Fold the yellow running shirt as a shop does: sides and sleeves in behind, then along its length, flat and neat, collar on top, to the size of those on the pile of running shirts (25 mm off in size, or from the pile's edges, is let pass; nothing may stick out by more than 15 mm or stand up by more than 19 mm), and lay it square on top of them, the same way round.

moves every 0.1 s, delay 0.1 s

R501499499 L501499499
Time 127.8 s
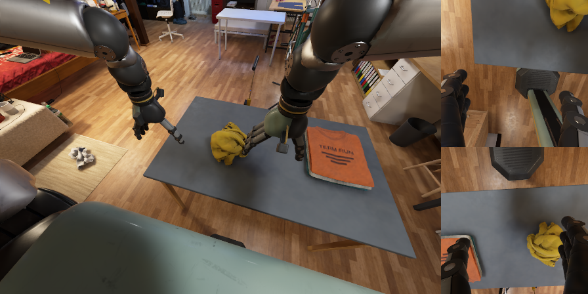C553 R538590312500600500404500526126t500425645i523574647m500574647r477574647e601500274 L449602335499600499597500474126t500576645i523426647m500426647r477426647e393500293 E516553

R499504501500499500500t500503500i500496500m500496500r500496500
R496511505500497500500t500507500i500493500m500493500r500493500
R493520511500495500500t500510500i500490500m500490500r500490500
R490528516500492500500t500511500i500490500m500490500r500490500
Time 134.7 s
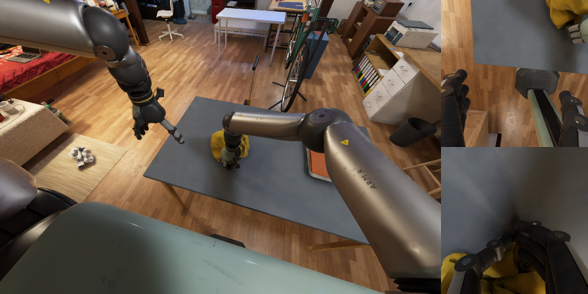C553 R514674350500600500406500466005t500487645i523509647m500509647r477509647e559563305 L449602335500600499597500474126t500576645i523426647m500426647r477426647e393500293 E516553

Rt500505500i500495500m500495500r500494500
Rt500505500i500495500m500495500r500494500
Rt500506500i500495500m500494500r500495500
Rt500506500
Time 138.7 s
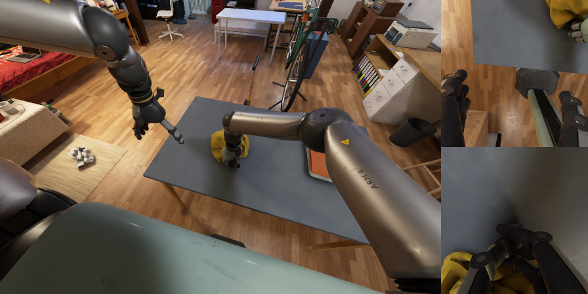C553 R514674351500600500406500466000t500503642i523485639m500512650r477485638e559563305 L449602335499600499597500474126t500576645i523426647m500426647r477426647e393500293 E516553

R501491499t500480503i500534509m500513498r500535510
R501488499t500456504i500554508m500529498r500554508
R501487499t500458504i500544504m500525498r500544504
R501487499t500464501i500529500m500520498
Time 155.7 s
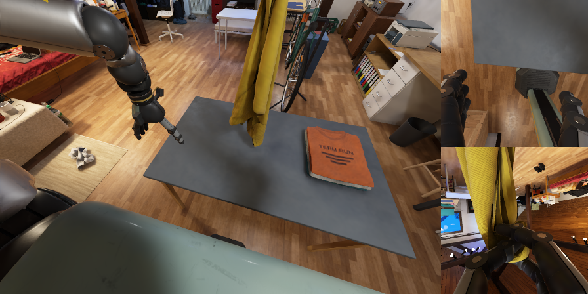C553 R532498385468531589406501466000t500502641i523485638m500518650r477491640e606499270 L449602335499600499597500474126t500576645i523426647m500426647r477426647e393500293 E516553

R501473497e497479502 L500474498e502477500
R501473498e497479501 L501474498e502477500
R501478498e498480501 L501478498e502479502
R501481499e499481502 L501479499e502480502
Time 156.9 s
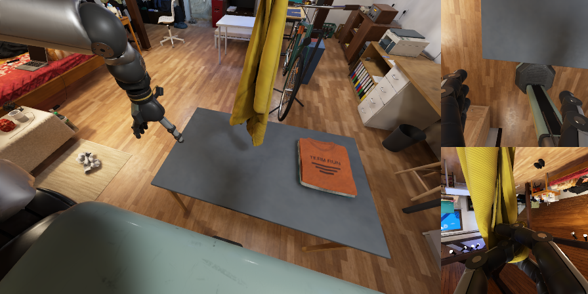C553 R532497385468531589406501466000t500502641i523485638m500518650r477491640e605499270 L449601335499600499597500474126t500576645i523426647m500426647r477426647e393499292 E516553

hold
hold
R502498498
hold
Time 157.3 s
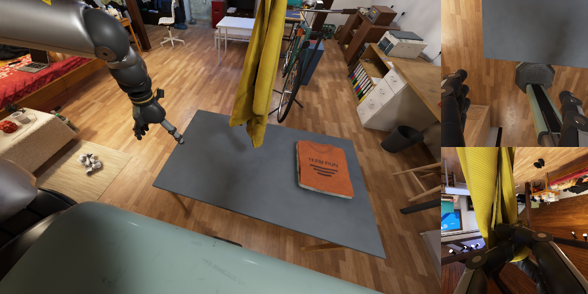C553 R532499385468531589406501466000t500502641i523485638m500518650r477491640e606500270 L449603335500600499597500474126t500576645i523426647m500426647r477426647e393500293 E516553

hold
E499499
E489484
E472460
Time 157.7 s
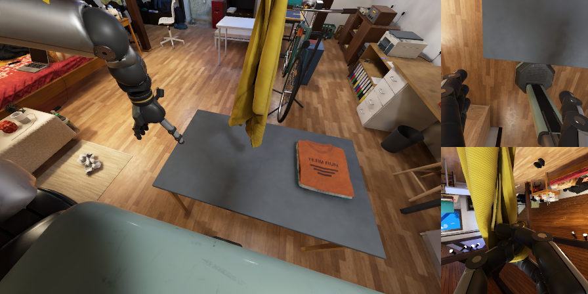C553 R531499385467531589406501466000t500502641i523485638m500518650r477491640e606500270 L448602335499600499597500475126t500576645i523426647m500426647r477426647e393500292 E515553

E456437
E452432
E464449
hold
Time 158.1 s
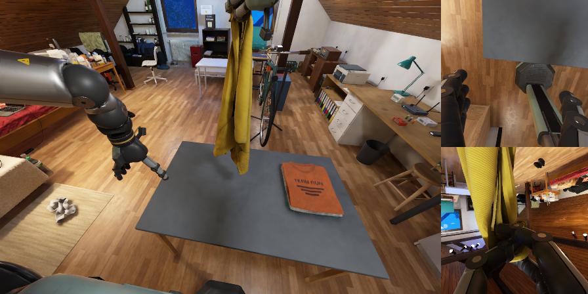C541 R508503386455531584412501452000t500502641i523485638m500518650r477491640e599504283 L433607323500600499599500489126t500576645i523426647m500426647r477426647e385505274 E507541

hold
hold
hold
hold
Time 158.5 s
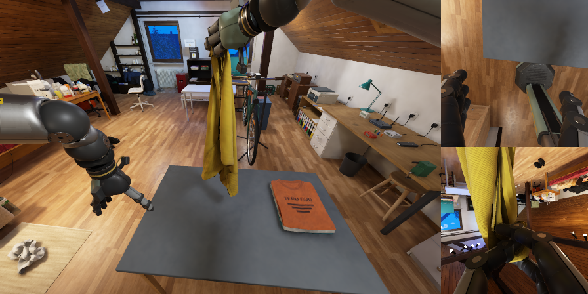C535 R497505385449531580416501446000t500502641i523485638m500518650r477491640e595506289 L427609318500600499600500496126t500576645i523426647m500426647r477426647e382507265 E503535

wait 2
L500499499501499500500
L498499500501497499500
L496500501502493498500e496502495
L494501503504489497500e493503491
L491501504506485495500e488507486
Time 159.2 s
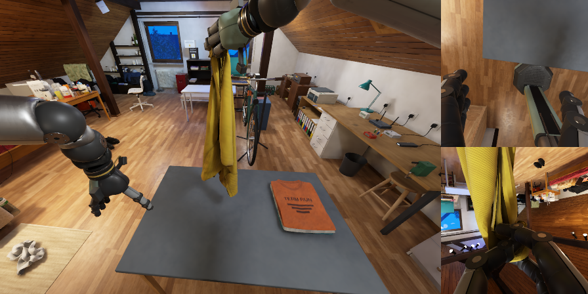C535 R497505385449531580416501446000t500502641i523485638m500518650r477491640e594506288 L426609319501600501600499501126t500576645i523426647m500426647r477426647e380508263 E503535

L490502505507482493500e485510483
L490504507507478491500e483514481
L491506508507475489500e482518480
L493507509508473487500e480523478
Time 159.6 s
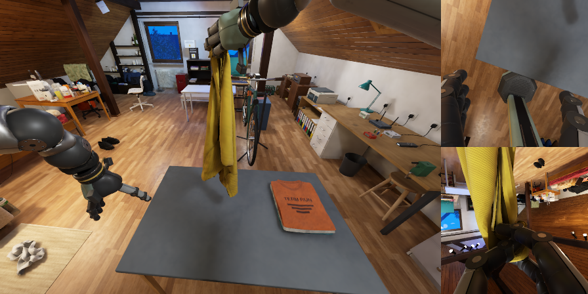C535 R497506385449531580416501446000t500502641i523485638m500518650r477491640e595506289 L422611322510599512595487528126t500576645i523426647m500426647r477426647e374512255 E503535

L497507510508471485500e480527478
L502509511506470482500e481530481
L507510512505469479500e482536484
L513509513505469477500e483541486
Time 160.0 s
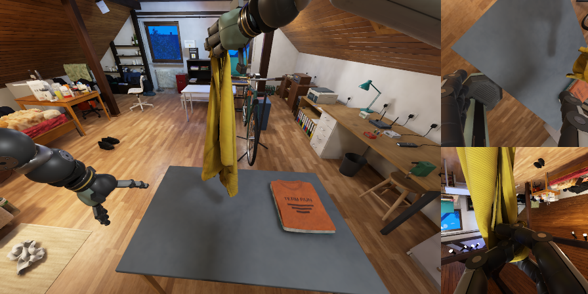C535 R497506385449531580416501446000t500502641i523485638m500518650r477491640e595506289 L420615327523593530569463562126t500576645i523426647m500426647r477426647e365524245 E503535

L520509514503470475500e485544491
L527507515501472473500e489544498
L533506515500474471500e492548502
L539503514498476471500e493547505
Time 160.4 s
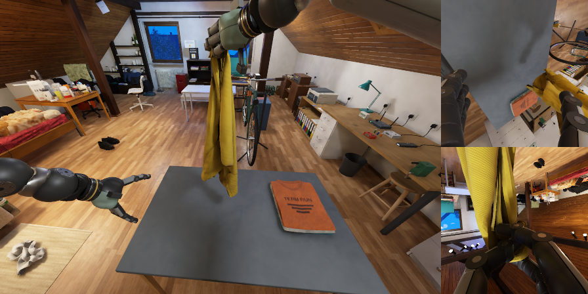C535 R497506385449531580416501446000t500502641i523485638m500518650r477491640e595506289 L428619335538579548516443581126t500576645i523426647m500426647r477426647e359542241 E503535

L543500513496478471500e497543513
L545498511495481472500e500541517
L546495509494484473500e504536521
L545493506493486475500e506532522
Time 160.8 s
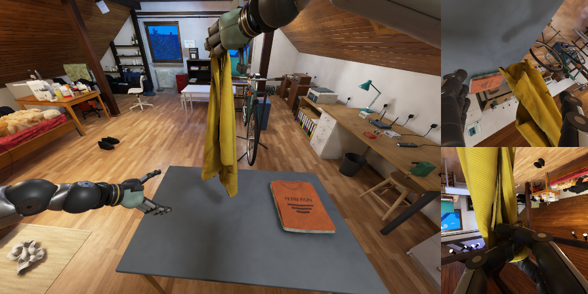C535 R497506385449531580416501446000t500502641i523485638m500518650r477491640e595506289 L449619342552560560459455580126t500576645i523426647m500426647r477426647e358565247 E503535

L545491504493488477500e507527524
L541493501493491480500e508520524
L536492500494493483500e508516522
L531493498494494485500e508514519
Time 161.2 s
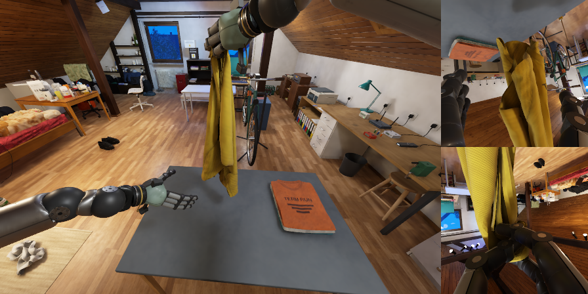C535 R497506385449531580416501446000t500502641i523485638m500518650r477491640e595506289 L465616345559549564437478575126t500576645i523426647m500426647r477426647e360573255 E503535

L525494497494496488500e508510517
L520495497496497491500e507508514
L514496498498498495500e505505511
L507498498498499497500
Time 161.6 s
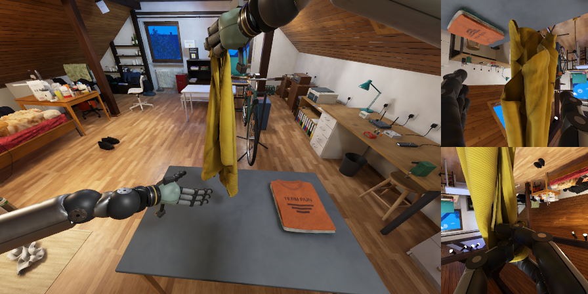C535 R497505385449531580416501446000t500502641i523485638m500518650r477491640e595506289 L476614344563543565429497571126t500576645i523426647m500426647r477426647e363577262 E503535

hold
L501499499
hold
hold
hold
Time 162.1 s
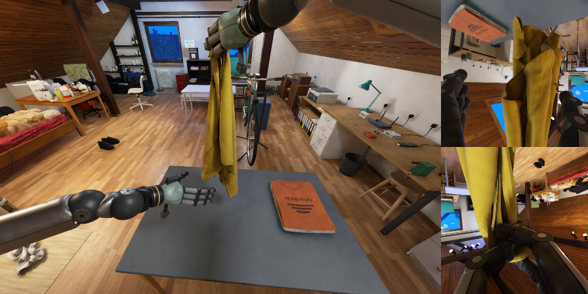C535 R497505385449531580416501446000t500502641i523485638m500518650r477491640e595506289 L478613344564542565428501570126t500576645i523426647m500426647r477426647e364577263 E503535

hold
L501499497
L502498497
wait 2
L500500499
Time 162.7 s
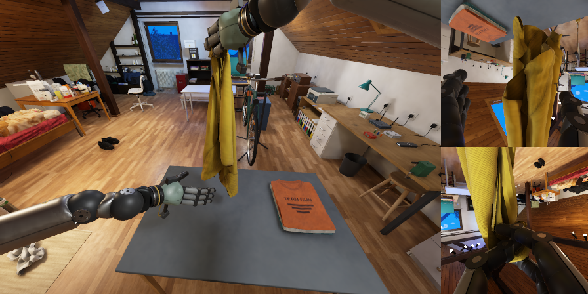C535 R497505385449531580416501446000t500502641i523485638m500518650r477491640e595506289 L478613344563542565428501570126t500576645i523426647m500426647r477426647e364577264 E503535

L494502502501503500500t500496500i500504500m500504500r500504500
L487505507501506501500t500493500i500507500m500507500r500507500
L480509512500510501500t500490500i500510500m500510500r500510500
L474512516500512500500t500489500i500511500m500511500r500511500
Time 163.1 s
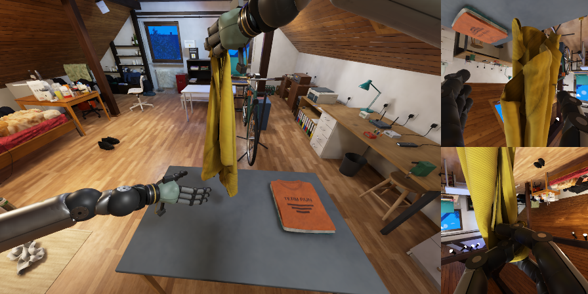C535 R497505385449531580416501446000t500502641i523485638m500518650r477491640e594506289 L473616347569543559435499576118t500569645i523433647m500433647r477433647e362575261 E503535

L473513519500513500500t500490500i500511500m500511500r500511500
L475512521500514500500t500492500i500511500m500511500r500511500
L481510523500514500500t500494500i500511500m500511500r500511500
L487510526500514500500t500495500i500511500m500511500r500511500
